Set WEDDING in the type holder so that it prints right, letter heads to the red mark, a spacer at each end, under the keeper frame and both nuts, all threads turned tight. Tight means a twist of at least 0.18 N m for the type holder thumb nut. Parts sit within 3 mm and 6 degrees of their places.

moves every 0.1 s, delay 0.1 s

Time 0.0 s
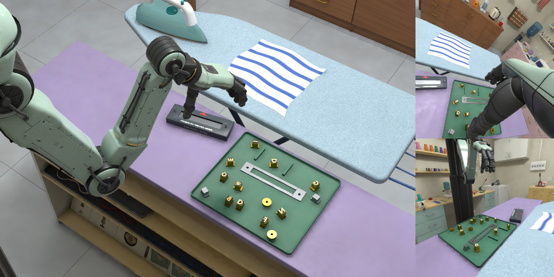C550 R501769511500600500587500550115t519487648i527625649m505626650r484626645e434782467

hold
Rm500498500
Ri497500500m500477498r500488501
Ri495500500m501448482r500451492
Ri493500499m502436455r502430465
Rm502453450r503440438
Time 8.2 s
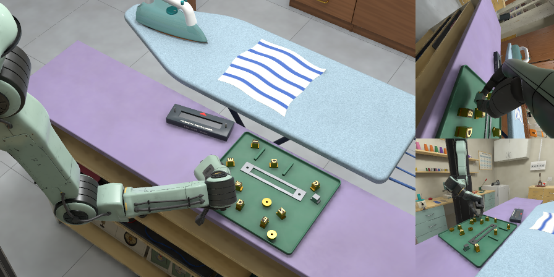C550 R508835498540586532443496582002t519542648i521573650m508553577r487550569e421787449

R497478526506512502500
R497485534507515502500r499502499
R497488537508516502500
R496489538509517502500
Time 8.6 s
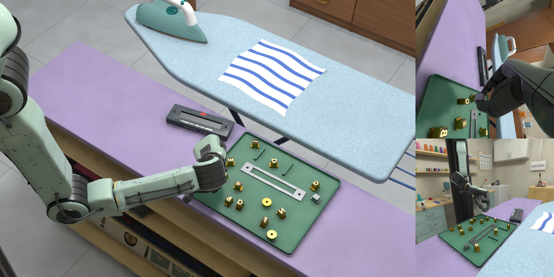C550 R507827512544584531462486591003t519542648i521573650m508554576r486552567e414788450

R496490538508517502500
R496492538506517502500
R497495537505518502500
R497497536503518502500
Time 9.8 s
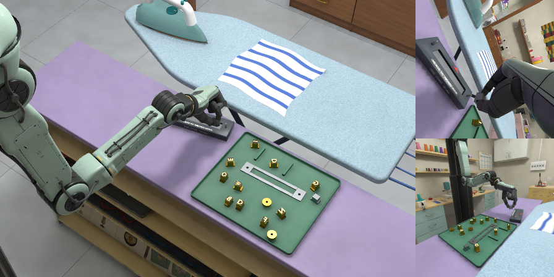C550 R505825551551586499530484594003t519542648i521573650m508554576r486552567e413788459

R498506523498512499500
R498510519498510499500
R499515512498505500500
R499518504499501500500
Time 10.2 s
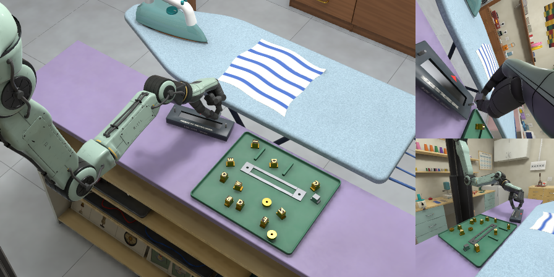C550 R504829559550586488543487589003t519542648i521573650m508554576r486552567e416786467

R500512500
R500504499
hold
hold
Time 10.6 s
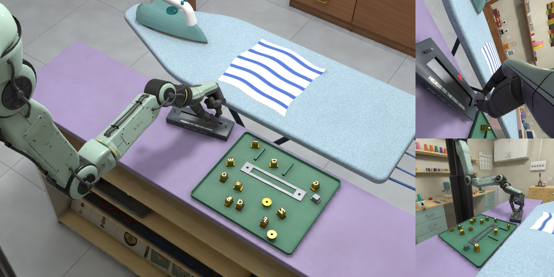C550 R504833559550586488543487589003t519542648i521573650m508554576r486552567e416786467

R500504500501500500500
R501509499502500499500
R501510498502499499500
R501509499502499499500
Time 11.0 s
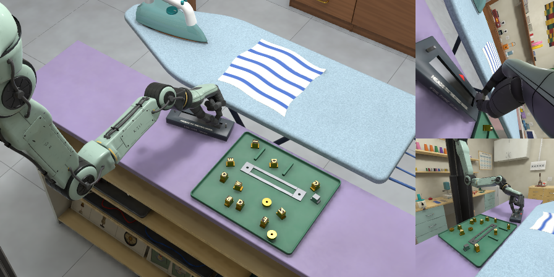C550 R505836559551585490542485589003t519542648i521573650m508554576r486552567e415786466

R500507499
R500504500
R500503500
R500503500
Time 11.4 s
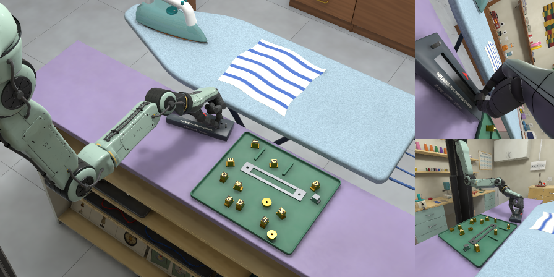C550 R505838559552585491542483589003t519542648i521573650m508554576r486552567e415786466

R499502499
R499501498
R499500498499500501500
R500500499498500501500
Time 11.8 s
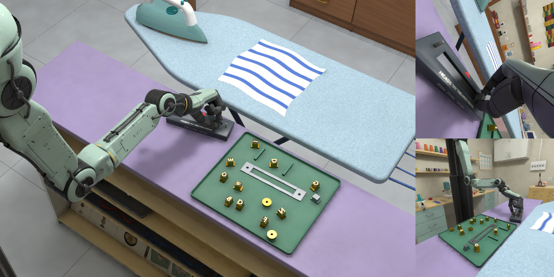C550 R505839558551585491542484589002t519542648i521574650m508554576r486552567e415786465

R500502500496500501500
R500503501494500502500
R502502502494500503500
R503501501496500502500
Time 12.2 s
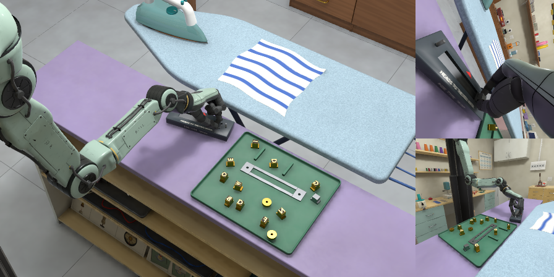C550 R505840559549586485542492590002t520542648i521574650m508554576r486552567e417785469

R503501500498500501500
R503500499
R502501499t502513496
hold
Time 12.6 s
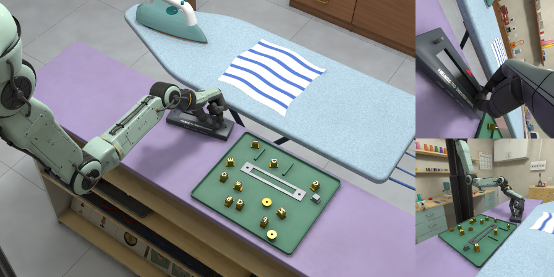C550 R506840559548586484542494590002t519542648i521574650m508554576r486552567e418785470

hold
R501502500t501507498i501492498
Rt501500500i500499500
Rt500499500i500501500
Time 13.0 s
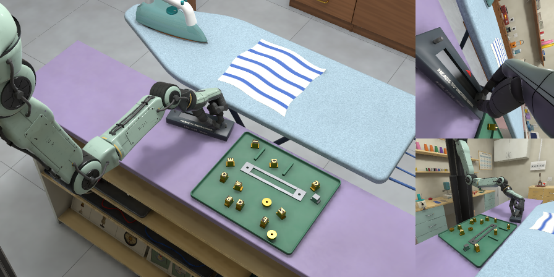C550 R506840559548586484542494590003t519542648i521574650m508554576r486552567e418785470

hold
Rt500499500i500500499
Rt501498500i500501500
Rt501494500i499504500m500500501r500500501
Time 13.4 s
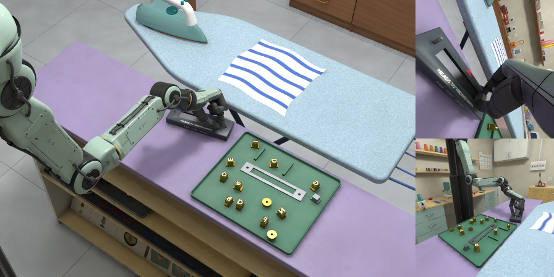C550 R506840559548586484542494590005t519541648i521576650m508554576r486552567e418785470

Rt501490501i499505500m500501504r500498505
Rt501489501m500500506r500499506
Rt502490501i500501500m500496507r500499506
R500495499i500499500m500498507r501499506
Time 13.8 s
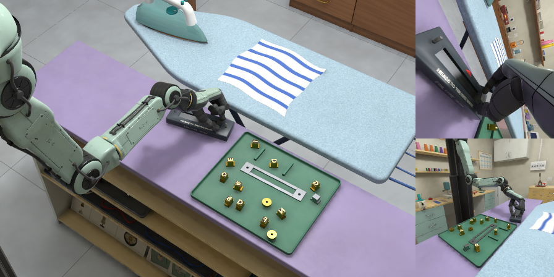C550 R506840559548586484542494590015t518533648i520581650m508553582r486551573e418785470

R500483499t503494501i500498500m500500506r501498505
R502474499500499500500t501500500m500502504r501498504
R507472497500495500500t500504500m500500503r500499503
R512479494501491500500m499500502
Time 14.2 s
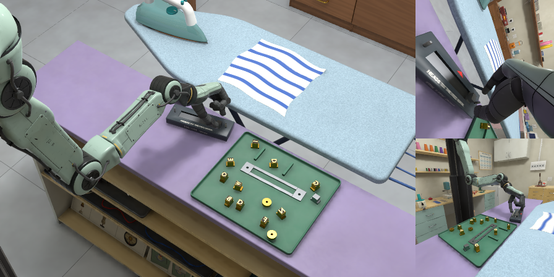C550 R508831558549586485539494592018t520529649i520580650m508552588r487548579e419785469

R517488491502488500500t499503500
R520495490502487500500
R521496490502487499500
R520496491502486499500
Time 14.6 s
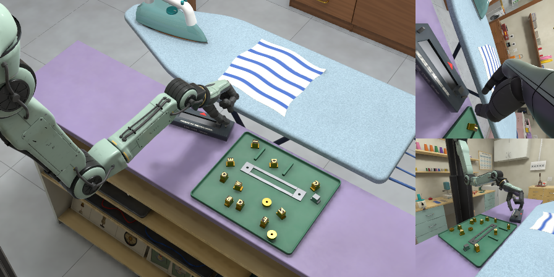C550 R516827554551586497521491597015t520532649i520580650m508552589r487549580e422785467

R519496491502486498500
R520496490501486498500
R520496488501486497500
R520497487501485497500
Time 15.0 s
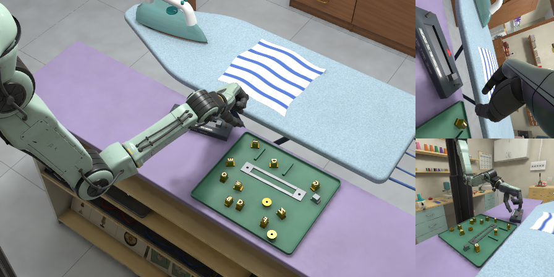C550 R524825550553584511499488599015t520532649i520580650m508552589r487549580e428784465

R518498485501484497500
R517497483500483497500
R514499479499483497500
R511499477498483498500
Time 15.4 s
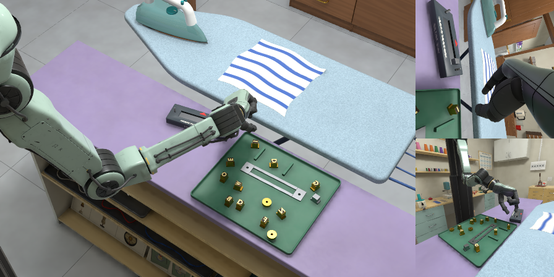C550 R532824543553581525473489596015t520532649i520580650m508552589r487549580e436781464

R507501474498482499500
R503502472498482499500
R498504470497482499500
R495504468496482500500
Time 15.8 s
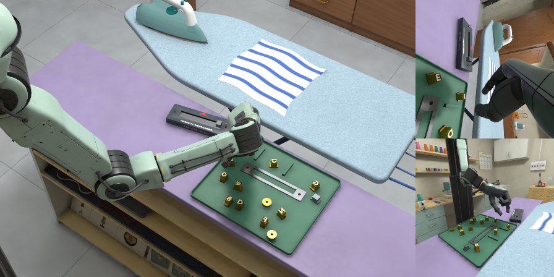C550 R532824531547581536447492585015t520532649i520580650m508552589r487549580e444779461

R491506465495482502500
R488507464495483502500
R487507463496483502500
R486508463496482502500
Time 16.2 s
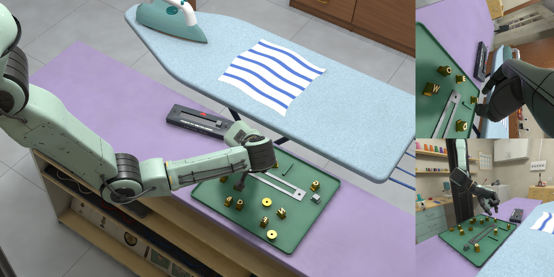C550 R527827516535583544427495568015t520532649i520580650m508552589r487549580e448777457

R486508464496482502500
R487509467497484501500
R489512472498486501500
R493517481498490501500
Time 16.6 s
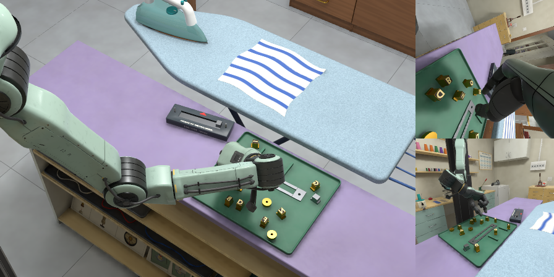C550 R521831502523584549412496548015t520532649i520580650m508552589r487549580e452776453

R497520491
R499517498
R499509500
hold
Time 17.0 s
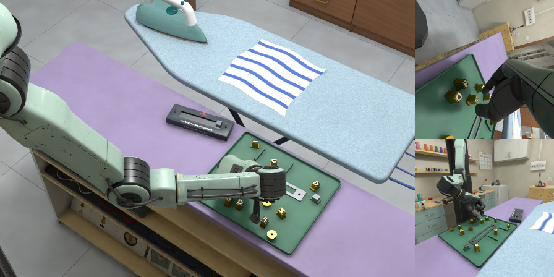C550 R520837500521585549411496544015t520532649i520580650m508552589r487549580e453775453

R499500500499500500500
hold
R501503501
R501510503
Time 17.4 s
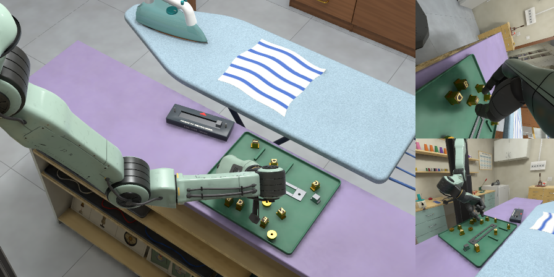C550 R520838500521585548410496544015t520532649i520580650m508552589r487549580e453775453

R501513504
R501512504
R501508502
R500504501
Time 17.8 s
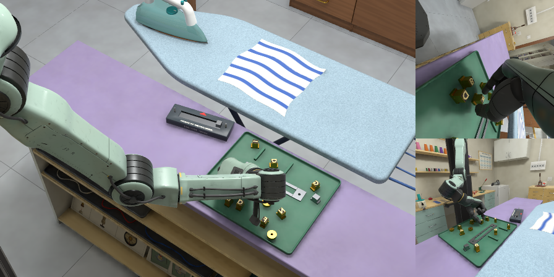C550 R520843501520585548410496544015t520532649i520580650m508552589r487549580e455774454

hold
R500500500
Rt500503500i500497500
Rt500504500i501496500
Rt500504500i501495500
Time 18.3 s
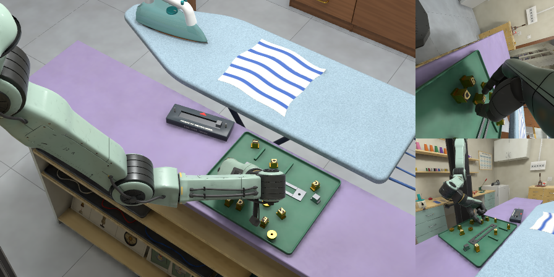C550 R520843501521585548411496544011t520535649i521578650m508552589r487549580e455774454

Rt500504500i501495500
Rt500504500i500496500
Rt500504500i500496500
Rt500501500
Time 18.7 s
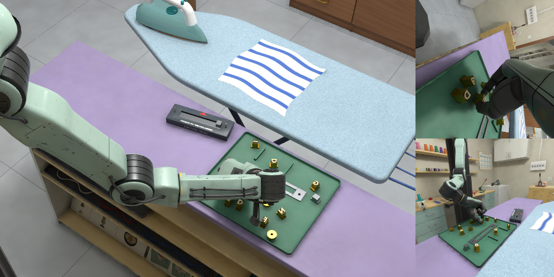C550 R520843501521585548411496544005t520539649i521573650m507552589r487549580e455774454

Rt500506498i501494498m500500499r500500499
Rt501513496i502487496m501500496r500500496
Rt502519494i503482493
Rm500500496r500500496
Ri503482493m500500496r500500497
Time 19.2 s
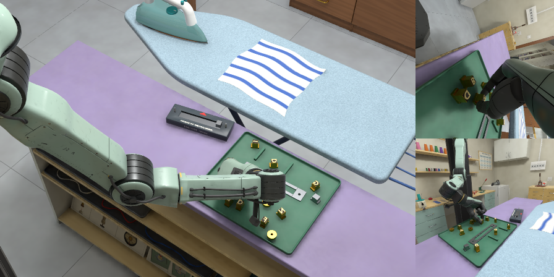C550 R520843501521585548411496544003t520540648i522571650m508553586r487549576e455774454

Ri503483494m500500496r500500497
Rm500500496r500500497
Rt502519494m500500496r500501497
R500493500
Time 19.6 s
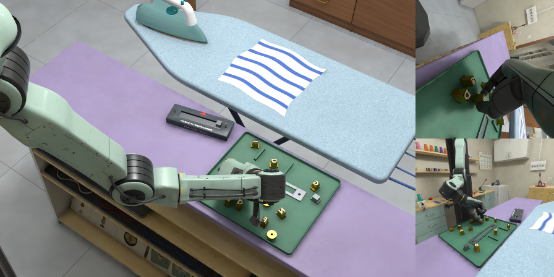C550 R520843501521585548411496544003t520540648i522571650m508553581r487549572e455774454

R500481500t502518494m500500497r500501497
R502473504499502500500
R503471511500505500500m500501497r500501497
R506476521501510500500
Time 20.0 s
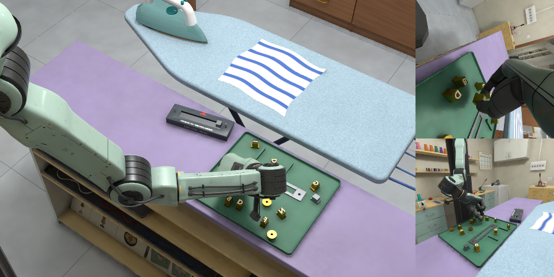C550 R521834503522585547412497547003t520540648i522571650m508553577r487550569e453775454

R509485532501515500500
R511491538502517500500
R511492539503518499500
R511492538503519498500
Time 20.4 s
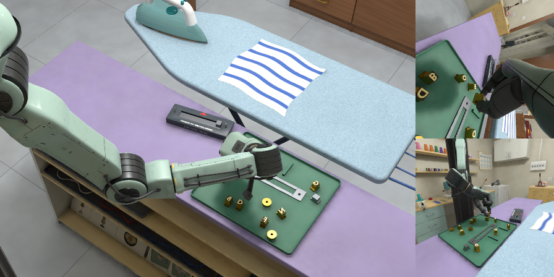C550 R526828516532585542424496565003t520540648i522571650m508554576r487551568e449777458

R510493537504519498500
R508493536505518498500
R505494535505518499500
R502495533504519499500
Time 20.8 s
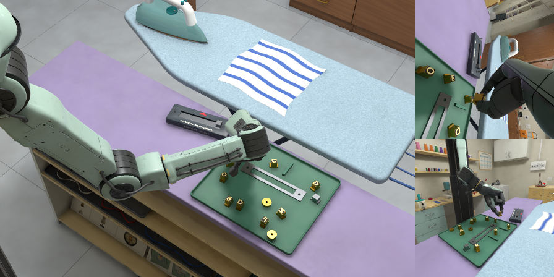C550 R531825532544582535445493583003t520540648i522571650m508554576r487551568e444779462

R498495531504519500500
R492496528504518500500
R488497525504518500500
R485500522503518501500
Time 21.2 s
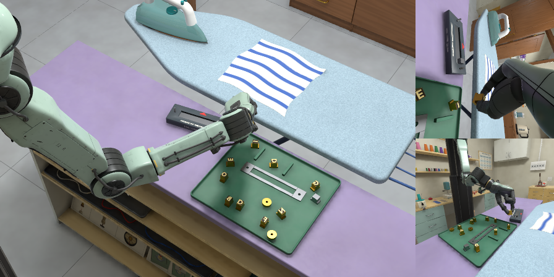C550 R529823545552582526471489595003t520540648i522571650m508554576r487551568e434782465

R482501519502518502500
R480500516501517502500
R479501513501515502500
R479501511501514502500
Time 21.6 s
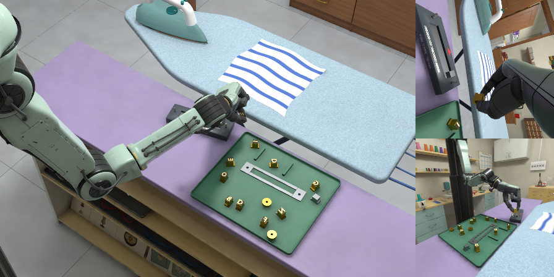C550 R522823553554583513498486599003t520540648i522571650m508554576r487551568e425785465

R478501510500514502500
R478502509500514502500
R479502509500513501500
R479502509500513501500
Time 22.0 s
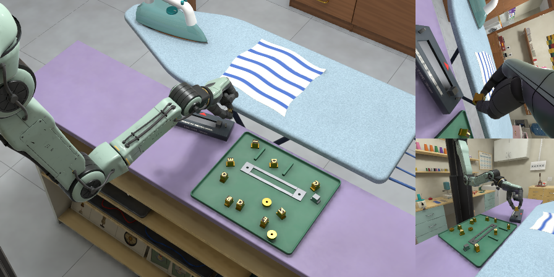C550 R512824557553585502519486597003t520540648i522571650m508554576r487551568e419786465

R479501509500513500500
R480503508499513500500
R483507507499511500500
R488512506500508500500t503518494r500501500
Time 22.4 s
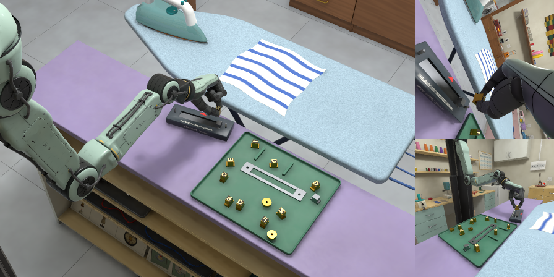C550 R503825560552585491538487591003t520540648i522571650m508554576r487551568e415786467

R494518503
R499517500
hold
R500501500
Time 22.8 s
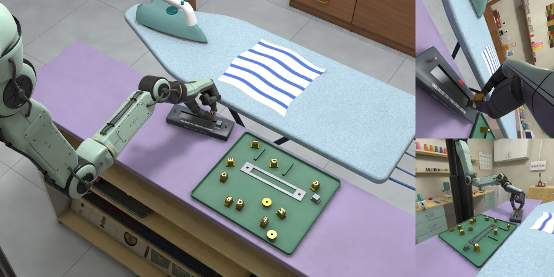C550 R501832561551585488543487589003t520540648i522571650m508554576r487552568e415786467

hold
hold
R500504500501501499500
R501509499
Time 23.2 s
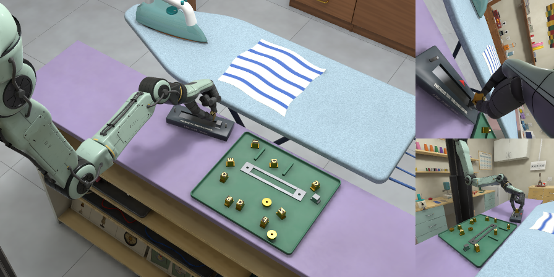C550 R501833561552585488543486589003t520540648i522571650m508554576r487552568e415786467

R501510498501501499500
R501508499501502499500
R500507499
R500504500
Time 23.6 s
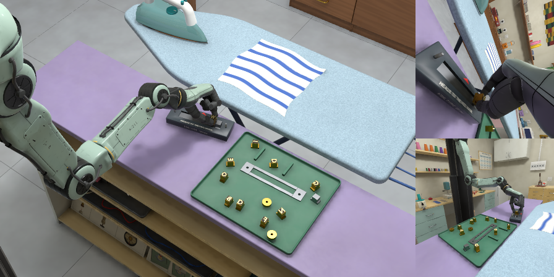C550 R502837561552584488545485588003t520540648i522571650m508554576r487552568e414786467

R500503500
R500503500
R500502499
R499501498
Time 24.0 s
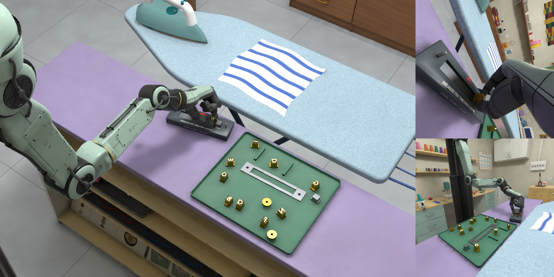C550 R502838561552584488545484588003t520540648i522571650m508554576r487552568e414786467

hold
R499500499498500501500
R500502500496500502500
R501503502495500502500
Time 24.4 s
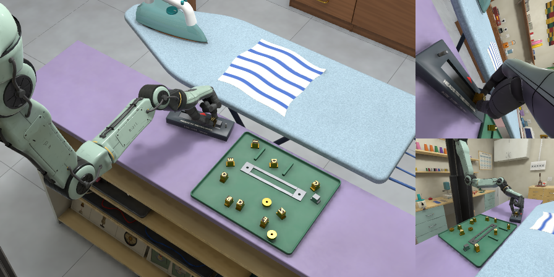C550 R501838560551585486545487588003t520541648i522572650m508554576r487552568e415786468

R501503502494500502500
R502502501495500502500
R503500500
R504499499
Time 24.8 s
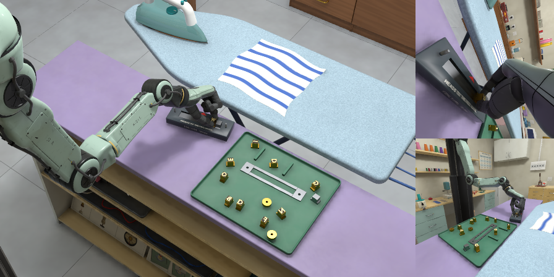C550 R502839561549585481545494589003t520540648i522572650m508554576r487552568e417785471

R502500499
R501501500
hold
hold
